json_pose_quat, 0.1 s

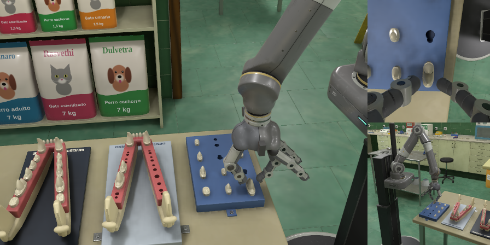R 415 48 1019, -1 0 -100, -99 16 1, 24, tips 0 -25 176, 30 125 157, 0 22 178, -30 124 157. Base. Camera 762 763 1754, -19 -79 -59, -97 25 -2
{"arm": {"position": [0.415, 0.048, 1.019], "rotation": [0.005, 0.648, -0.762, -0.001], "gripper": 0.024, "thumb": [0.000, -0.025, 0.176], "index": [0.030, 0.125, 0.157], "middle": [0.000, 0.022, 0.178], "ring": [-0.030, 0.124, 0.157]}, "base": [0.000, 0.000, 0.000]}

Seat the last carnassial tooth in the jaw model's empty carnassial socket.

{"arm": {"position": [0.414, 0.048, 1.006], "rotation": [0.003, 0.647, -0.762, -0.005]}}
